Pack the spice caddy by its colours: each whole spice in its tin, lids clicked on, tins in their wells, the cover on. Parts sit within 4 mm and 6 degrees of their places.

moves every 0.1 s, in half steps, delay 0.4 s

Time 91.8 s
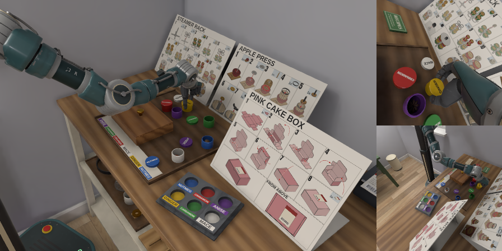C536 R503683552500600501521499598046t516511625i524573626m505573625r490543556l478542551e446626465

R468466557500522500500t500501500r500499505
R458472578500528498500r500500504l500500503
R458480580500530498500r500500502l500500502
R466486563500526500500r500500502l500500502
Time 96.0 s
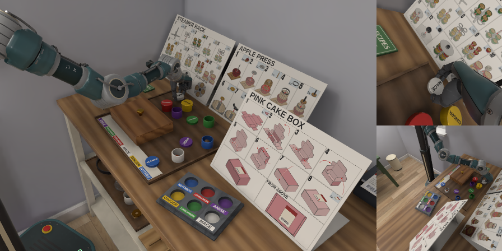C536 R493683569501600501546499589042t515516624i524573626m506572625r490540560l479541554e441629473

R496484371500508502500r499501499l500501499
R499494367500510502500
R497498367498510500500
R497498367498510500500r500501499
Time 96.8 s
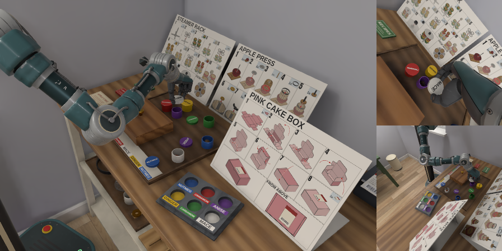C536 R493666528501600501555498583042t515516624i524573626m506572625r490542557l478542551e443630433

R496504371498510500500
R498512375498508500500
R498518395500508500500
R499516426
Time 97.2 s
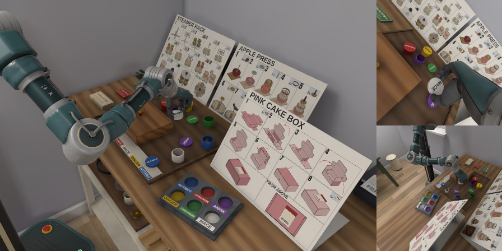C536 R493666498501600501562498579042t515516624i524573626m506572625r490542556l478542551e435622404

R498510460498504500500
R500504484
R498502498
hold
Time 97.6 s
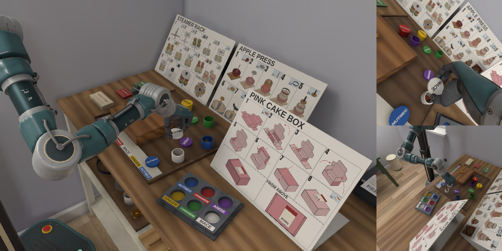C536 R493668476501600501566499575042t515516624i524573626m506572625r490542556l478542551e425620393

hold
hold
hold
hold
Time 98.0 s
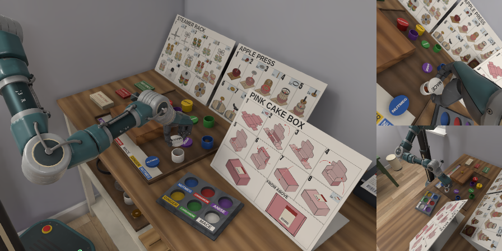C536 R493670471501600500567499574042t515516624i524573626m506572625r490542556l478542551e422619391

R498500502
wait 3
R500514502t504532492i497483495m499484494r500501500
R502530504t504534491i497482495m499483494
R504548504t504536490i498481495m500482494
R506556505
R504550502
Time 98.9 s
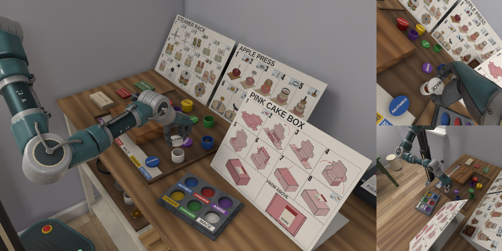C536 R494671471501600500567499574041t515516624i524573625m506572625r490543556l478542551e423620391

R500536502t502537489i497482495
R498522502
R496518500
R496516500
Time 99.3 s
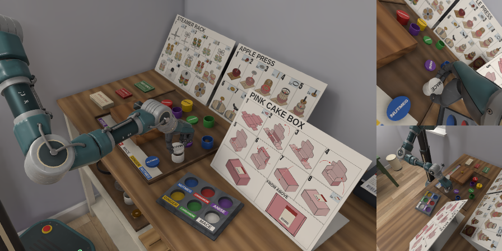C536 R495680472501600500567500574041t516516625i525572625m507571625r490543556l478542551e422622393

R496520500
hold
hold
hold
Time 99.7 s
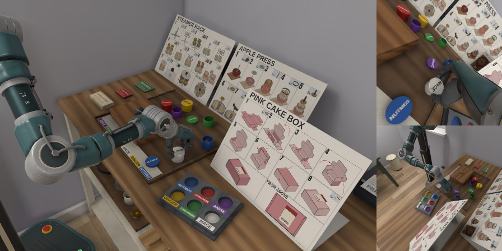C536 R495684472501600501567499574041t515516624i524572625m507571625r490543556l478542551e422624395

R496506500t502519497i499491499m499491498
R496498500t500501500i500500501m500499500
R498494500t500499500i500501500m500501500
R498494500t500499500i500501500m501501500
R496492500t500499500i500502500m500502500
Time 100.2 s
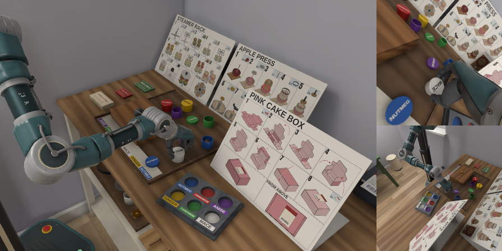C536 R495684472501600501567498574041t515515624i524572625m506571625r490543556l478542551e422624395

R496490500t500498500i500502500m500502500
R496480500t500494500i500508500m500510500r500498503l501498502
R490472499i500509500m500511500r500497504l500499503
R459466492500504500500t500497500r500498507l500498505
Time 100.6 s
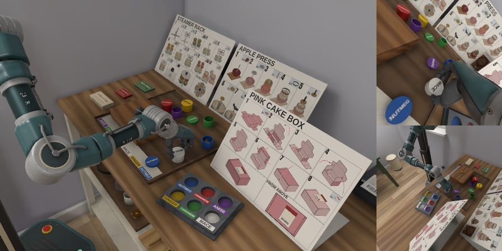C536 R495684472501600500567499574046t515512625i524574626m507573625r490543556l478542551e422624395

R425470485500508500500t500501500l500499503
R402476476500510500500t500501500i500501500r500500504
R402480476500510500500l500500502
R423488483500508500500r500500502
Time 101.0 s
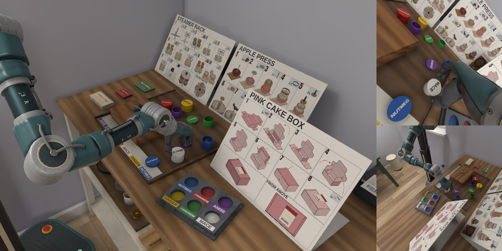C536 R494680472501600500567499574060t515507625i524583626m507583625r490540560l478541554e422623394

R451494491
R476498498500502502500l501500501
hold
hold
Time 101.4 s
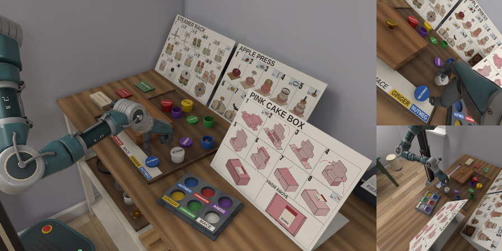C536 R474675467501600501573499569061t515508625i524584626m507585625r490540565l478540558e404624386

Rl500499501
hold
R498508500
R500526500
